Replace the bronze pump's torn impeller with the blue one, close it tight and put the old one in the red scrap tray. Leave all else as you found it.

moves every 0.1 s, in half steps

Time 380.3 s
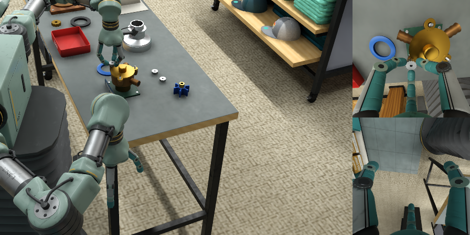C540 R466744471500600500497500600142t500418647i571541647m429541647e444705407 L448765641500600500567500426025t500521646i517490646m482490646e385710672

L498500499502654501500i501499500
L498502499500656500500t500501500m499499500
L498502499500648500500t500496500i497502500m503501500
Re501500503 L498502499500606500500m504502500e503494499
L498502499500548500500t500495500
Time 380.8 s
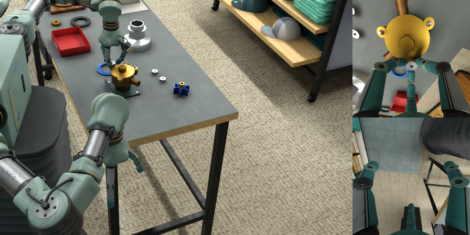C540 R466744471500600500497500600142t500418647i571541647m429541647e444705407 L449765641500600500468500405023t500520647i517490646m483490646e386710672

L498500499500470500500t500499500i500501500m501500500
L498500499500406500500t500495497i495503497m506503497
L498500499500366500500t500491495i489506494m511506494
L498500499500350500500t500489495i486507493m513509493
L498498499501346498500m511509493
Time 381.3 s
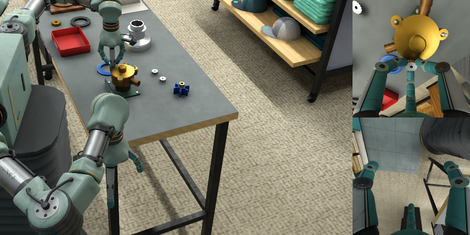C540 R466744471500600500497500600142t500418647i571541647m429541647e444705407 L448766641499600500525500403020t500518646i516492645m485489646e386710672

L498496499501344498500i487505494m511510494
L498496499501344498500
L499496497498344499500
L499498497498346499500
L499498497500346500500
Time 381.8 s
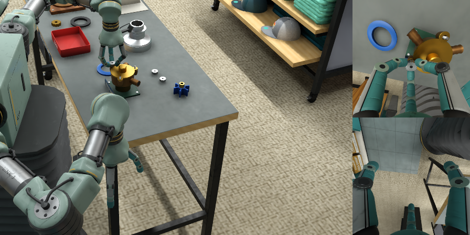C540 R466744471500600500497500600142t500418647i571541647m429541647e444705407 L448766641500600500598500481020t500518646i515491646m484490646e385710673

L499496497500346500500
L499496497500346500500
L498498499500346500500
L498498499500344500500
L498498499500344500500
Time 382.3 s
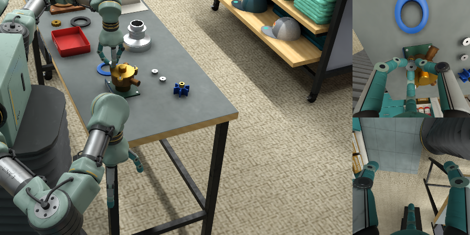C540 R466744471500600500497500600142t500418647i571541647m429541647e444705407 L448766641500600500560500580020t500518646i515491646m485490646e386710672

L499496497501344498500
L498498499501346498500i487505494m511510493
L500498500500346500500
L500498500500346500500m509511494
L498496499500344500500
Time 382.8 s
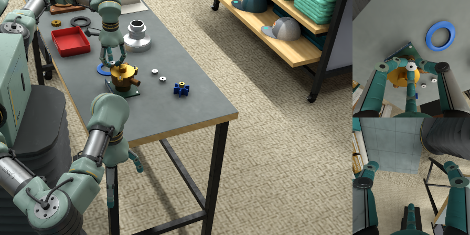C540 R466744471500600500497500600142t500418647i571541647m429541647e444705407 L448766641500600500454500589020t500518646i516491646m485490646e386711672

L498498499500344500500
L498498499498354499500
L498498499498396499500
L498498499500444500500
hold
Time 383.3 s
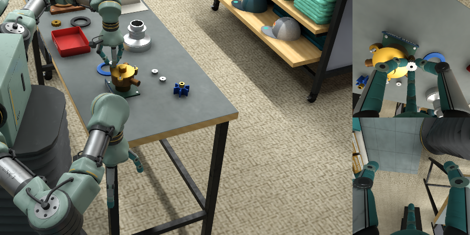C540 R466744471500600500497500600142t500418647i571541647m429541647e444705407 L448766641500600500402500522020t500518646i515491646m484491646e386711672

hold
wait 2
L498496499t500495498i493502497m506505497
L498494499501508498500t500501500i499500500m501500500
L498492499501548498500t500502500i501499500m499499500
L498490499500596500500t500502500i502499500m498499500
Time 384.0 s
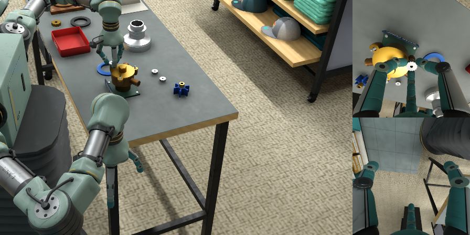C540 R467744471500600500497500600142t500418647i571541647m429541647e444705407 L449765641500600500403500524023t500520647i516491646m483490647e386711672

L498492499500634500500
L498494499500650500500
L498496499500654500500
L498496499502654501500
L498498499502654501500
